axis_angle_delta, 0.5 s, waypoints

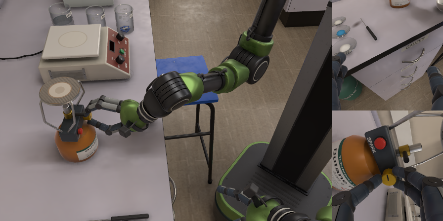R 626 -441 107, 53 -83 -16, -8 -24 97, 15, tips 0 -17 145, 12 16 146, -12 15 146. L 620 -56 59, 29 -80 -53, -96 -21 -21, 126, tips 0 75 145, 12 -74 147, -12 -74 147. Camera 919 51 724, -52 -42 -74, -64 77 1

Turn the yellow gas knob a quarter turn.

right position: 0.0 0.1 0.1; rotation: -0.60 0.80 -0.03 7.9; gripper: 0.1; thumb: 0.0 1.1 -0.4; index: 0.0 -0.9 -0.3; middle: 0.0 -0.9 -0.3
left position: 0.0 0.0 0.0
